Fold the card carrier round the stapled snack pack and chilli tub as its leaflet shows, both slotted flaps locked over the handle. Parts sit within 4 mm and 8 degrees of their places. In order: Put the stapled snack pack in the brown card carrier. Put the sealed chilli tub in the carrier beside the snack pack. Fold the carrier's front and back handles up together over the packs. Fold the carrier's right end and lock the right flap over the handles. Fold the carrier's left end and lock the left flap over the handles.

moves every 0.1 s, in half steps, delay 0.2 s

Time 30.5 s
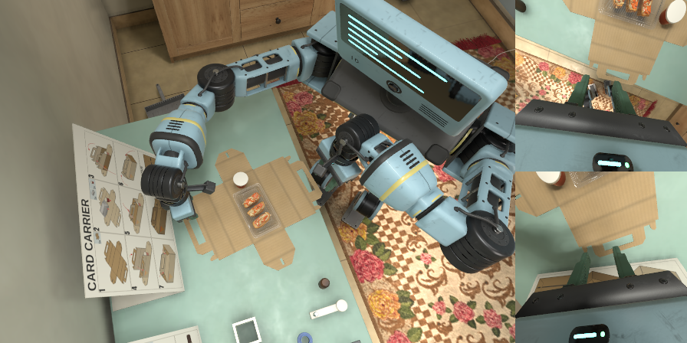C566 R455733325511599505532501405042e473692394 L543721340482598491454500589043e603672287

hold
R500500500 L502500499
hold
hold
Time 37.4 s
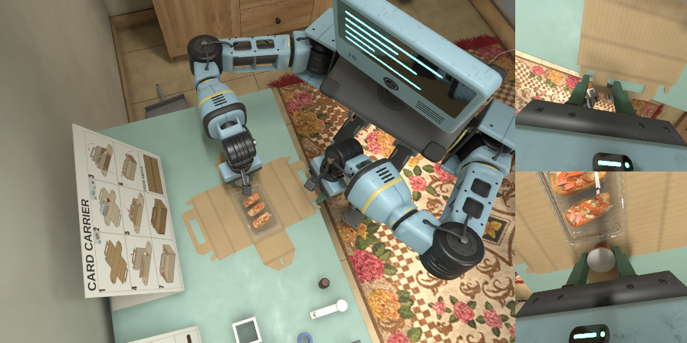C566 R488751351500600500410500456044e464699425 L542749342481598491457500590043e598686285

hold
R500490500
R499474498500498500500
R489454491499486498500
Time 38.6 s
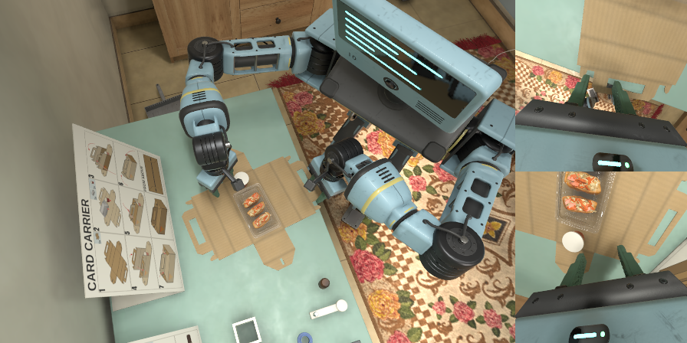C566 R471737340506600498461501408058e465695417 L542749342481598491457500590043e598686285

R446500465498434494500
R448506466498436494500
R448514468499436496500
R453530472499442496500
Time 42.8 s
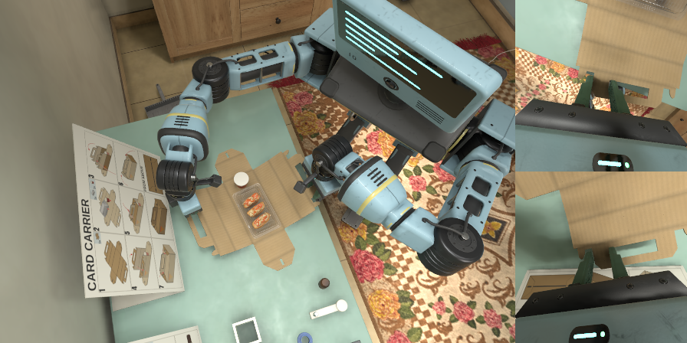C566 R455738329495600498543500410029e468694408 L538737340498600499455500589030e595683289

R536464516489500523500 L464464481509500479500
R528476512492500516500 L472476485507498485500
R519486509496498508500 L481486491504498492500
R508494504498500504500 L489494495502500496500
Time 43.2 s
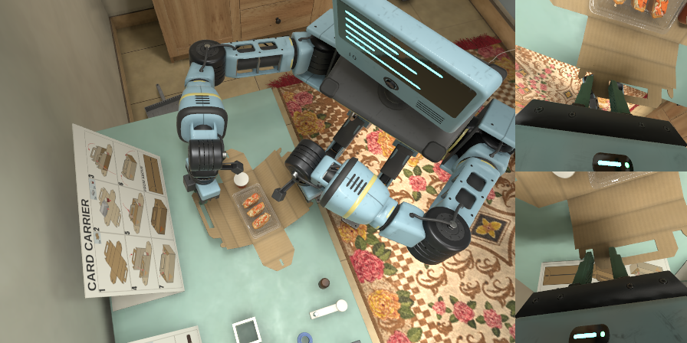C566 R462729333478597489543500410029e466690415 L531728336516598508455500589030e588682294

hold
R500500500
L500500500500500500497
R500500500500500500540 L500500500500500500540
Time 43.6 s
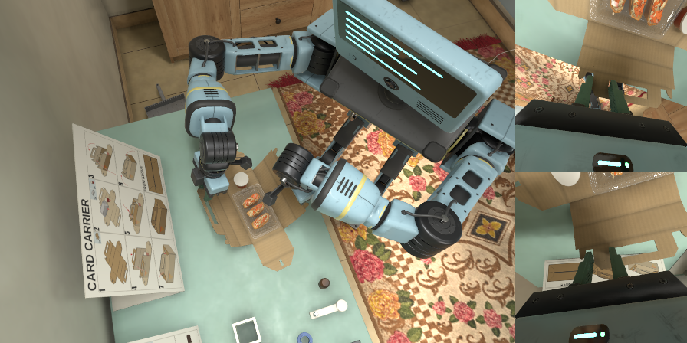C566 R464727334475596488543500410029e466689416 L529727335518598510455500589029e587682296

R500500500500500500540 L500500500500500500540
R500500500500500500540 L500500500500500500540
R500500500500500500540 L500500500500500500540
R500500500500500500540 L500500500500500500540
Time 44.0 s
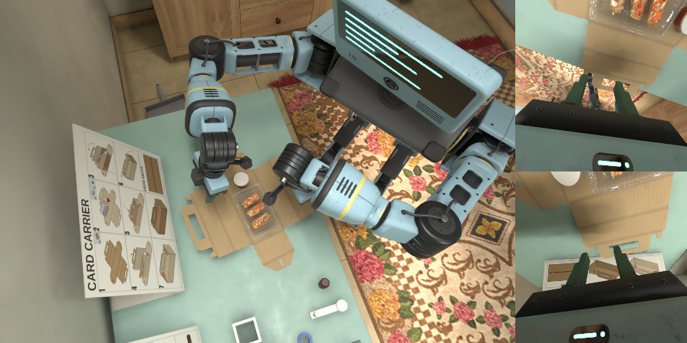C566 R464727334475596488543500410059e466689416 L529727335519598510455500589064e587682296

R500500500500500500537 L500500500500500500532
hold
hold
L500502500500498500500
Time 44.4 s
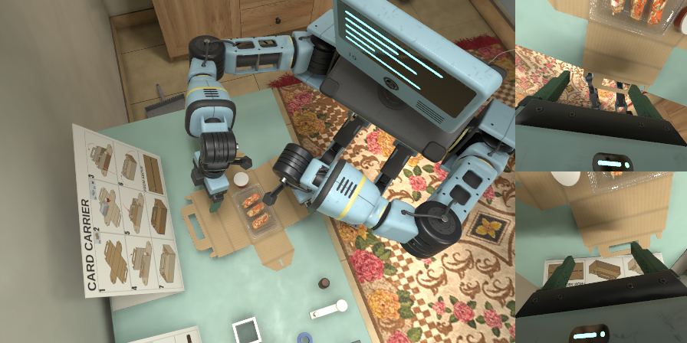C566 R464727334475596488543500410110e466689416 L529727335519598510455500589110e587682296

R499502498499510496500 L501502502500490500500
R499504496500522490500 L502504503501478502500
R499506491498540484500 L506506508502460503500
R496510488498554480500 L509508509502446503500e527494479
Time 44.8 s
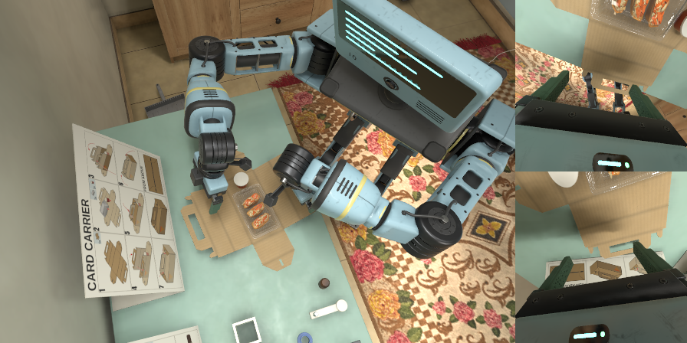C566 R464728333478597490536498407110e466690415 L529728336517598511448499585110e588683295

R495512486497562478500 L510510510503438505500e530492476
R495510486495564476500 L508510511505434504500e531496475
R496508483495564476500 L508510511505434504500e533494477
R496512483497562475500e504508485 L508510511505436504500
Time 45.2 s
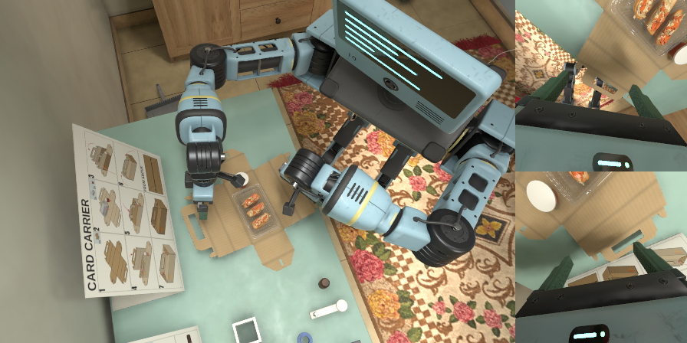C566 R463730330493600494484493401110e467691410 L531730338506598520412495548110e594682290

R496510483497562475500e503506488 L509510509505436504500
R496508483495564476500e501508492 L507510507503434505500
R497514482495564476500 L509514509503434505500
R494518482495564476500 L509520509505434504500
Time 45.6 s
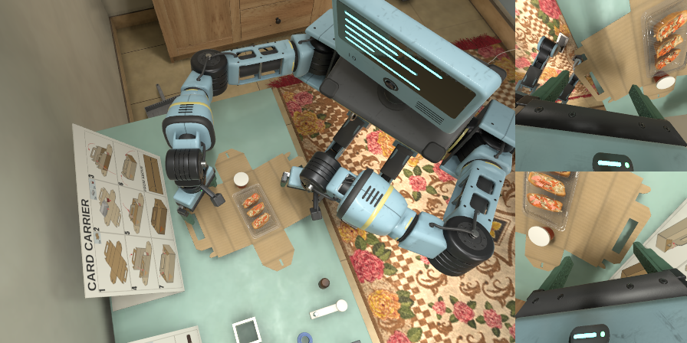C566 R462732326509599491439498421110e468693407 L533732340492597522400491500110e601679286

R494530482497560478500 L507532507505438504500
R494544485498556480500 L506546505504446502500
R496560491498536487500 L505560504503466500500
R498568494498516494500 L502566503501486502500e497518495
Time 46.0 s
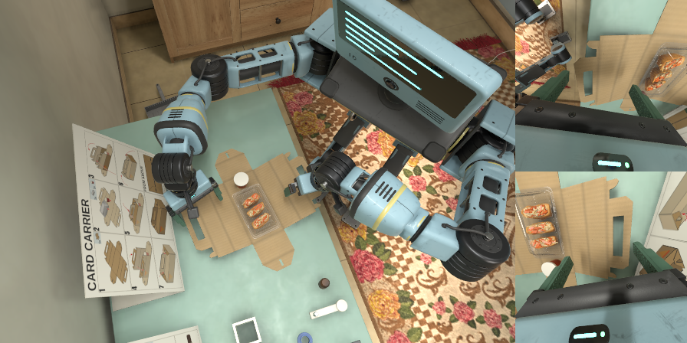C566 R461739323519597483414508450110e468699407 L534739341481596519408490461110e605678284

R500556497 L501554502
R500532500 L500530500
R505506504500500500500 L496504498500500500500
R509486506 L491484494
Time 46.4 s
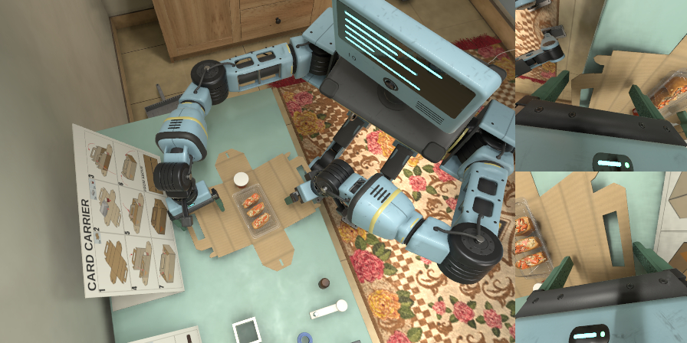C566 R461750322520596481411510457110e467704408 L534750342479596519411489456110e604682283

R512466506 L488468494
R513458505 L488460494
R517452507497500500500 L484454492503500500500
R519450509493500497500 L480450490507500503500
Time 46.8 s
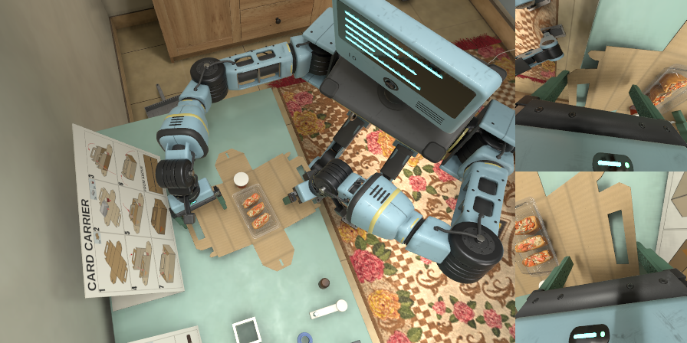C566 R464743324520596481410510457110e467702409 L532743340479596519411490456110e604680284

R525446511484502492500 L475448489513500508500
R531444512478504486500e489490550 L470448489521502512500
R540444515473504483500 L462446485524504517500
R547442518472504478500 L454444481525504521500
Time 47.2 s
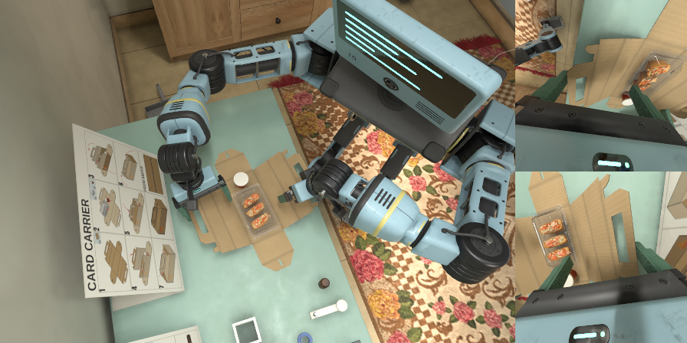C566 R469731326526591468410511457110e465699417 L526731338473591531411489455110e606681282

R553446523480504472500 L447446477520504525500e507524490
R559452527490502473500 L443452475513504525500e500516497
R566462531501502477500 L436462469503502525500e489506505
R569476532506500481500 L434472466495500521500
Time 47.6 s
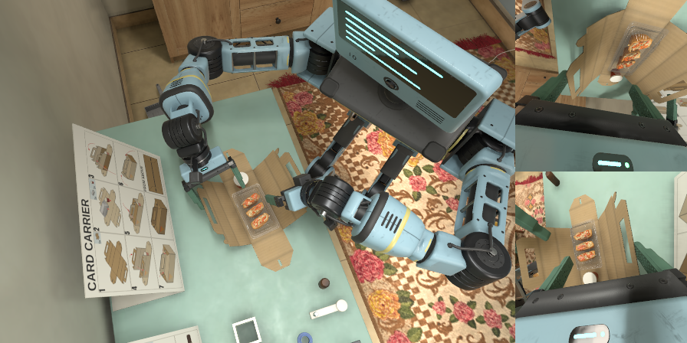C566 R480721331540581457412520458110e464700428 L516721334461582542412481456110e608685280

R563486529505500489500 L439482470495500513500
R553494526503500493500 L447494474496500508500
R538498519 L462500481
R524500513 L477502489
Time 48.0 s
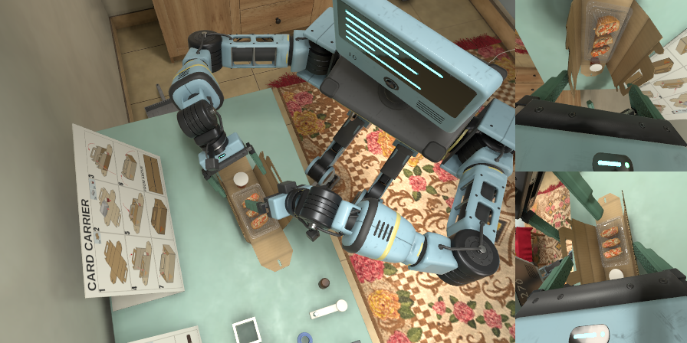C566 R493717337547578459414530459110e463700433 L503717327453578541415470457110e602687283

R511500505502498499500 L492508496504500492500
R503500500 L499516498509500481500
L501524502513498474500
L502526503515498470500
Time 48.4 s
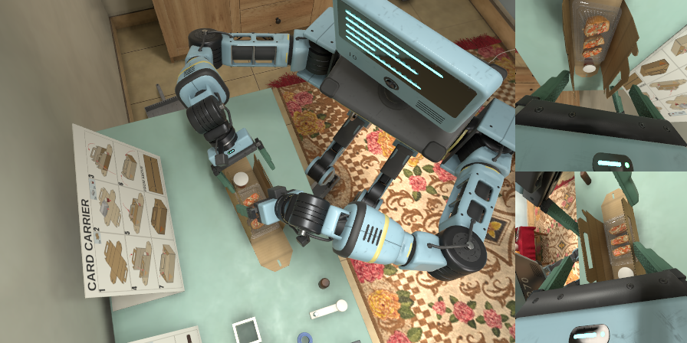C566 R497717339548578460414531459110e463700434 L500719326460580544412480456110e598688285

R492498496 L504522502513500474500
R483496493 L503518500509500481500
R477492492 L500512500503500490500
R475488496
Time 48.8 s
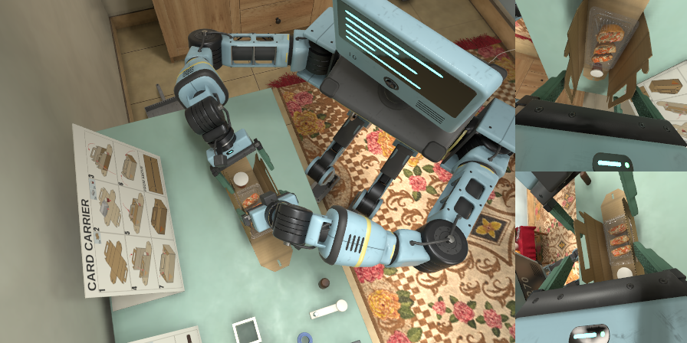C566 R494716338548578460414531459110e463700433 L501723326474582551411499455110e592691289

R471474508
R470462519
R477466519
R487480512
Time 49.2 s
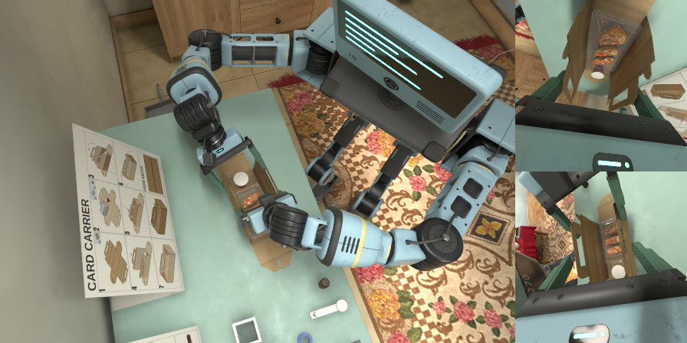C566 R489711339548578460414531459110e463698433 L501724326474582551411500455110e591691290

R492490506
hold
hold
hold
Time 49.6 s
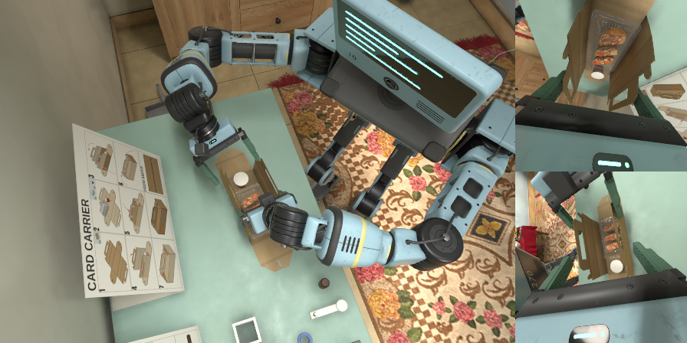C566 R487708341548578460414531459110e463697434 L501724326474582551411500455110e591691290

R498504514502500506500 L499500498502502499490
R494506533505500514500 L499500498502504499490
R486510556509500523500 L497502500500504500460
R482512572512498531500e505482548 L497502500500504500490
R480516578514498534500 L498502501500502500490
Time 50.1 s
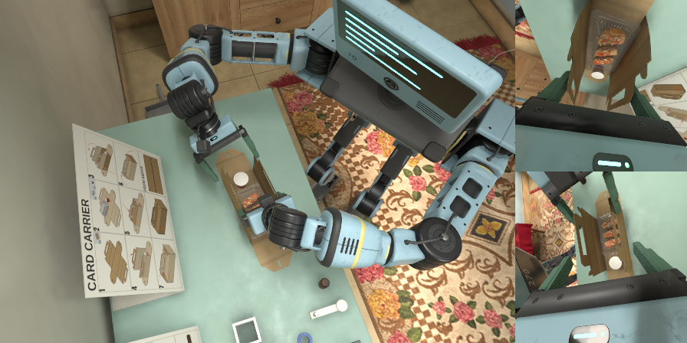C566 R486709346542582462412526459110e464696439 L501724326475582552410500457100e590691291

R481522577516498533500 L498502501500500500490
R483542569516498530500 L500502500500500500490
R484566560518498529500 L500504500500500500490
R491588539517498520500 L500504500500500500490
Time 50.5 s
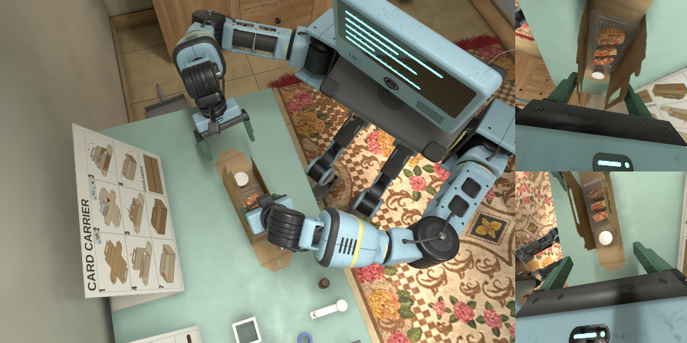C566 R481715364518595473409506460110e465695450 L500724326476582552409500458077e589692291

R498598514513500511500 L500504500500500500490
R500598503512500506500e499522498 L500504500500500500490
R500586500511500505500e498516494 L500504500499500498490e501492502
R500564500508500504500 L500502500500500500490
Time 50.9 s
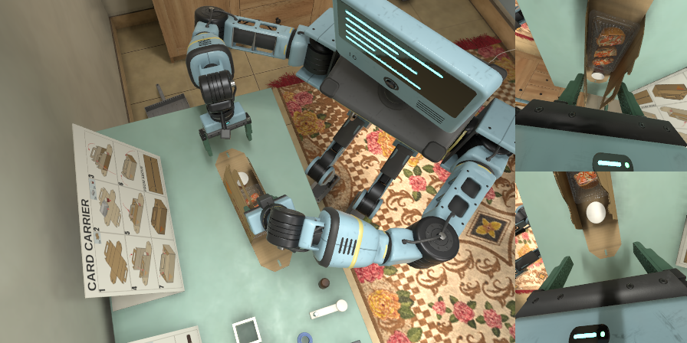C566 R480736370507598483408500460110e466700454 L500725326476582552409500458057e590692291

R500540500504500502500 L500502500500500500490
R500518500 L500502500500500500490
L500502500500500500490
L500500500500500500490
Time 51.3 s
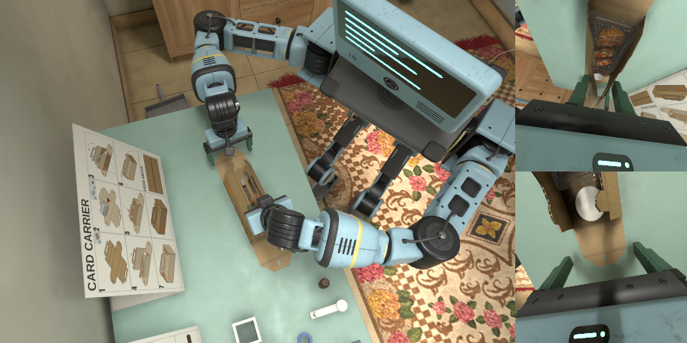C566 R480746370506599487409500460110e466702453 L500725326476582552409500458038e590691291

L500500500500500500490
L500502500500500500490
L500506500500500500490
L500508500500500500490
